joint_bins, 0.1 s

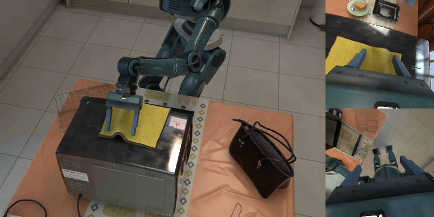R joints 154 0 -110 52 -28 115 -125, 352 1 1375, 0 0 -100, 0 -100 0, 110. L joints 72 37 -25 53 15 -85 34, 660 544 1080, 46 47 -75, 72 -70 0, 76. Torso joints 389. Camera 980 1274 2041, -37 -56 -74, -84 54 2

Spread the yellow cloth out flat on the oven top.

128 128 128 128 128 128 128 255 128 128 127 128 127 128 128 231 128
